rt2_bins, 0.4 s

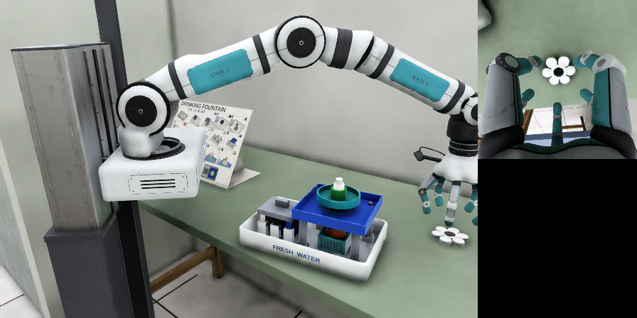R 768 -46 74, -1 -1 -100, 95 -31 -1, 90, tips 0 -53 147, 50 -16 146, 31 43 146, -31 43 147, -51 -16 146. Base. Camera 253 -804 506, 1 94 -34, 100 -2 -4

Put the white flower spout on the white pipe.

0 128 128 101 129 128 127 109 128 128 128 128 128 128 128 128 128 128 128 128 128 128 128 128 128 128
